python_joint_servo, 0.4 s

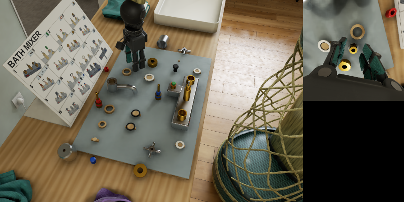R joints 119 28 11 107 -67 -25 32, 673 -331 53, 0 -1 -100, 23 -97 1, 46. Torso joints 814. Camera 845 461 797, -18 -60 -78, -96 29 0
arm.servo_j([2.071, 0.484, 0.195, 1.860, -1.163, -0.444, 0.552])
arm.gripper.move(0.046)
torso.move(0.814)

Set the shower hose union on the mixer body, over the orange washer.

arm.servo_j([2.037, 0.467, 0.187, 1.842, -1.170, -0.413, 0.566])
